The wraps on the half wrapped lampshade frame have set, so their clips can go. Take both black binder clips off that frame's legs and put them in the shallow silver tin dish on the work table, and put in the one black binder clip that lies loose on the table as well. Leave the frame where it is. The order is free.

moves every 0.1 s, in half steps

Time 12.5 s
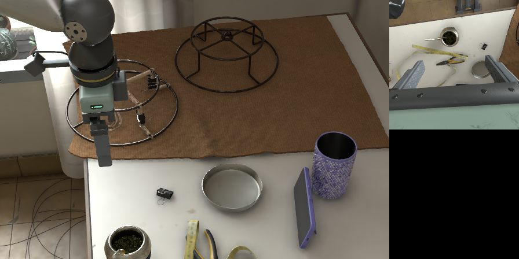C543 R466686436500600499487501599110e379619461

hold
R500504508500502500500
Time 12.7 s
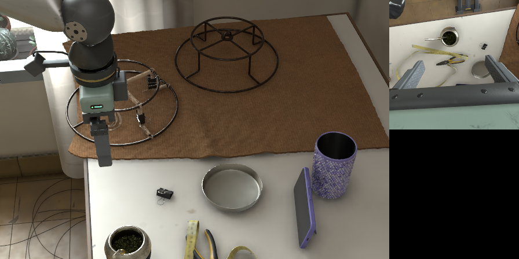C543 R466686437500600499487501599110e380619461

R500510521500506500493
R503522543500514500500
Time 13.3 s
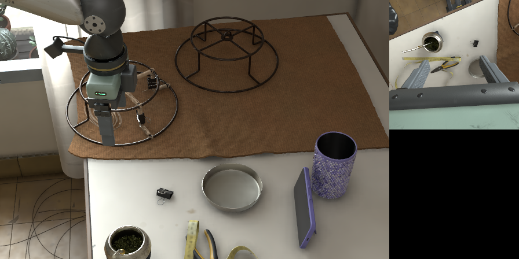C543 R468698458500600499512501599090e379619465

R507548594500532500494
R507548594500532500500
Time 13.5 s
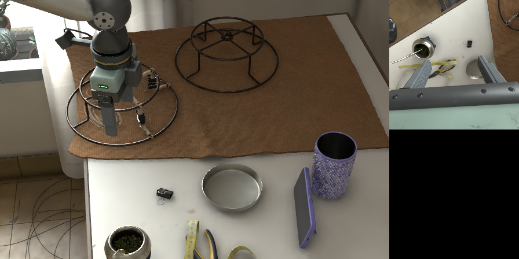C543 R468703469500600499525501597084e381619468

R505550594500532500494
R505550594500532500500
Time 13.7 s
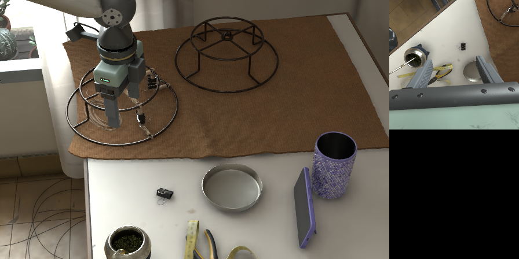C543 R469709479500600499536501593078e383620470

R505548594500532500494
R507550594503532499500
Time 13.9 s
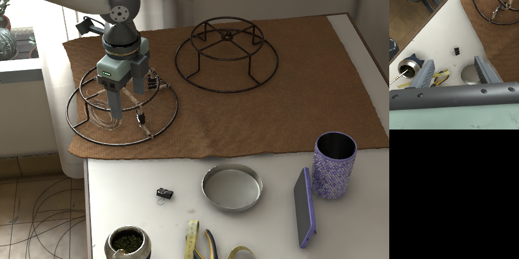C543 R470714489500600499547501588072e386622474

R507552594503532499494
R506554590500532500500
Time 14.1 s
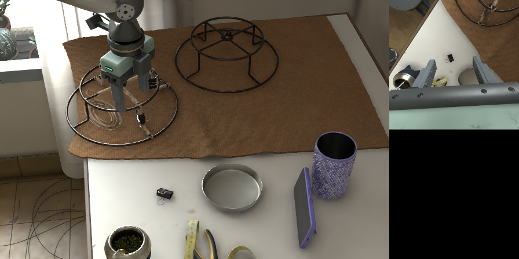C543 R470720500500600499558501582066e390623477

R506556588500532500494
R505562585500532500500
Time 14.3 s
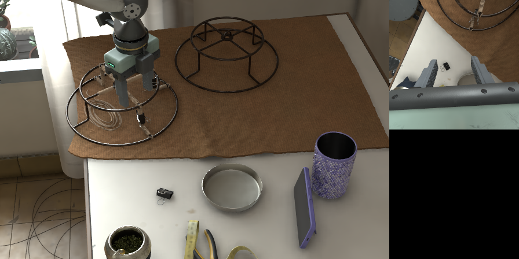C543 R471726509500600499567501574060e394626482

R504568581501532498494
R504576568501530498500
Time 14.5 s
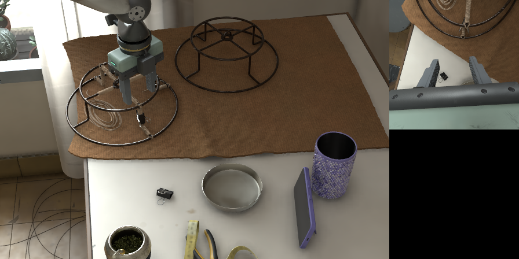C543 R471734518500600499576500565054e398629488

R502580553500530500500
R502568534500524500500
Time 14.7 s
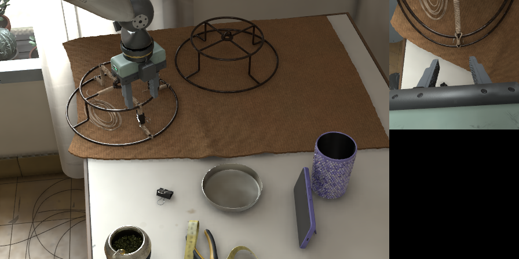C543 R472743523500600499583501556054e402633493

R501548517503516499500
R501526504503508499500
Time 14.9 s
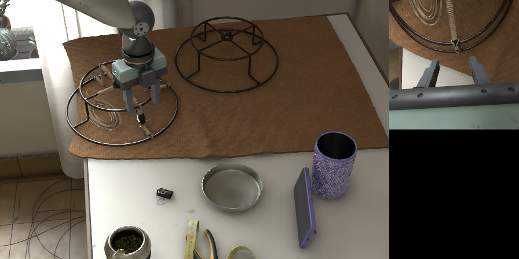C543 R472747524500600500585500552054e404636495

R502510501500502500497
R500500500500500500497
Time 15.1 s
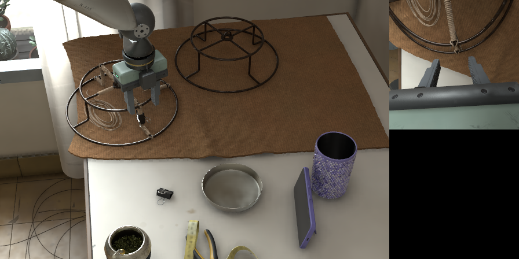C543 R472748524500600500585500552051e405636496

hold
hold
hold
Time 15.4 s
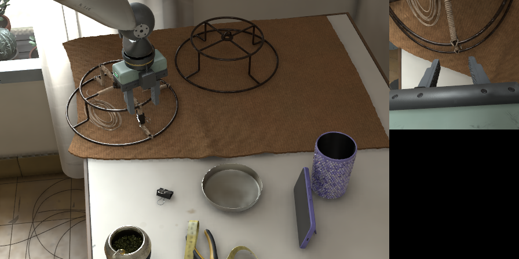C543 R472748524500600500586500552051e404636496

R499512502
R501526504
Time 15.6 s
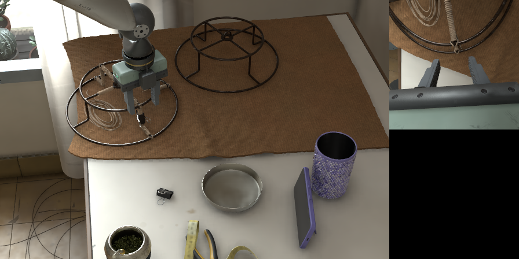C543 R472749524500600500585500552051e405637496

R500542506
R501548504
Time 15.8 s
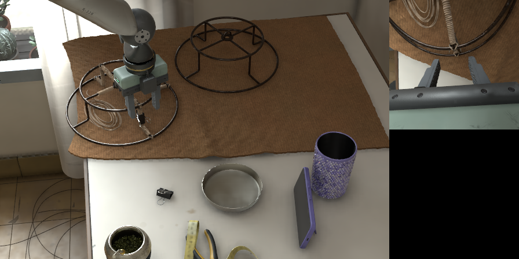C543 R472752525500600500585500552051e407638497

R501550503
R501548503
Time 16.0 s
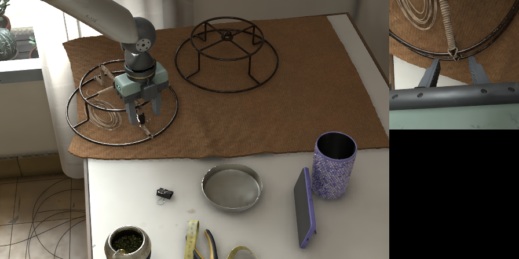C543 R472759525500600500585500552051e409641499

R500540500
R500530500
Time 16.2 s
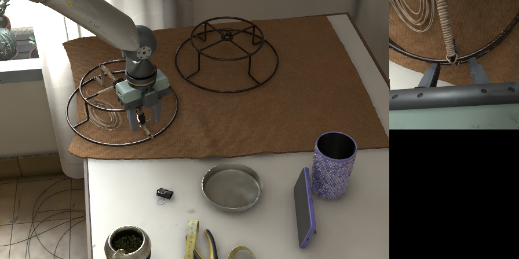C543 R472763526500600500585500552051e411643500

R500516500
R500504500
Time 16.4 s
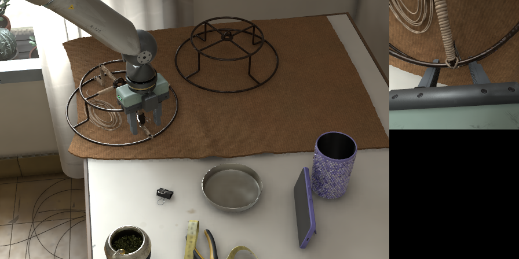C543 R472765526500600500585500552051e412644500

hold
R501500498500500500460
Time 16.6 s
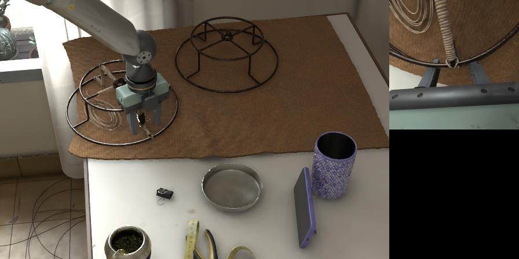C543 R472765526500600500585500552051e412644500

R500500500500500500460
R500500500500500500460
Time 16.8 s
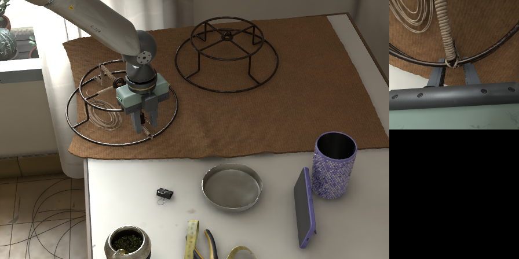C543 R472765525500600500585500552023e412644500

R500500500500500500490
R500500500500500500492
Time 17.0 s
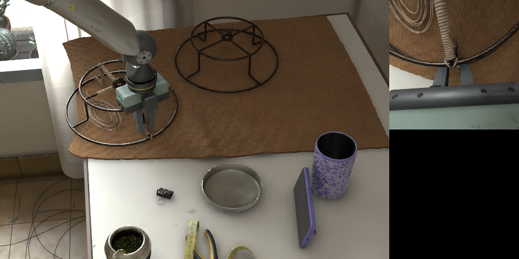C543 R472765525500600500585500552020e412644500

R502498501500500500490
R500498500500500500492
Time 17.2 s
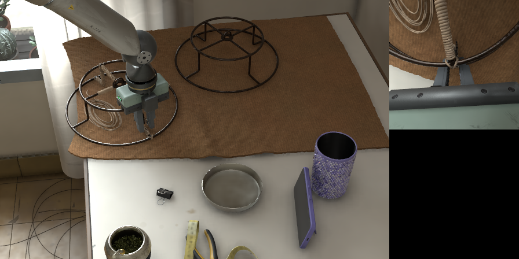C543 R472765526500600500585500552016e412644500

R500500500500500500491
R500500500500500500491
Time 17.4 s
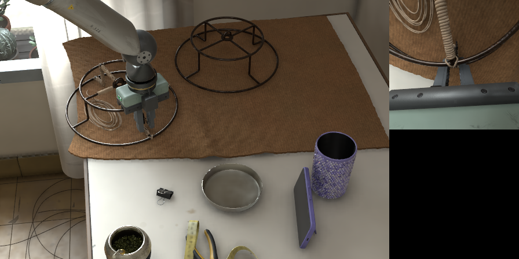C543 R472765526500600500585500552016e412644500

R500500500500500500492
R500500500500500500492
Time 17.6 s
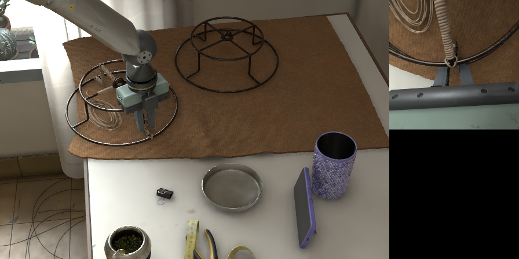C543 R472765526500600500585500552016e412644500

R500500500500500500492
hold
hold
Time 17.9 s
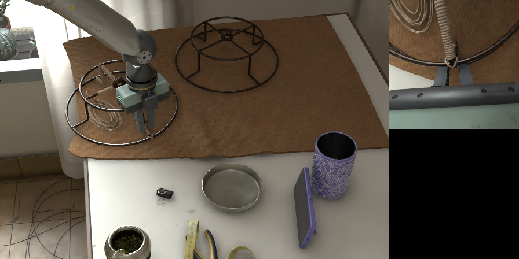C543 R472765526500600500585500552016e412644500

R507500490
R513500477
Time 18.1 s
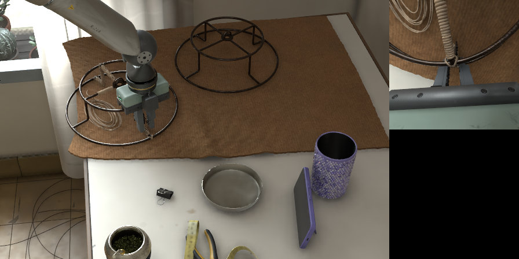C543 R473765525500600500585500552016e412644500

R518498470
R518492470
